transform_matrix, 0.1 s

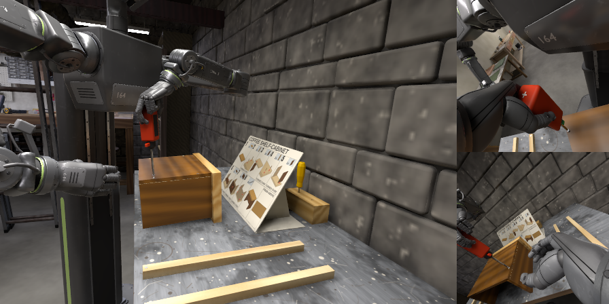R 282 -280 249, -47 85 -22, 88 45 -13, 30, tips 12 18 104, 18 61 105, 3 61 106, -10 62 102, -23 63 92. L 239 -65 346, -4 6 -100, 47 88 3, 30, tips 35 -19 102, 15 -66 105, 4 -58 103, -9 -36 47, -18 -35 42. Base. Camera 740 -671 406, -37 91 -19, 92 39 5
right matrix: 0.010 0.882 -0.472 0.282 0.256 0.454 0.853 -0.280 0.967 -0.130 -0.221 0.249; gripper: 0.030; thumb: 0.012 0.018 0.104; index: 0.018 0.061 0.105; middle: 0.003 0.061 0.106; ring: -0.010 0.062 0.102; little: -0.023 0.063 0.092
left matrix: -0.882 0.469 -0.040 0.239 0.466 0.883 0.059 -0.065 0.063 0.034 -0.997 0.346; gripper: 0.030; thumb: 0.035 -0.019 0.102; index: 0.015 -0.066 0.105; middle: 0.004 -0.058 0.103; ring: -0.009 -0.036 0.047; little: -0.018 -0.035 0.042
base: 0.000 0.000 0.000

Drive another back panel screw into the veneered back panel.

right matrix: 0.011 0.882 -0.472 0.283 0.257 0.454 0.853 -0.280 0.966 -0.131 -0.221 0.248; index: 0.017 0.061 0.106
left matrix: -0.878 0.477 -0.040 0.240 0.474 0.878 0.070 -0.063 0.068 0.042 -0.997 0.339; gripper: 0.016; thumb: 0.019 -0.049 0.092; index: 0.018 -0.049 0.102; middle: 0.004 -0.048 0.100; little: -0.018 -0.035 0.043
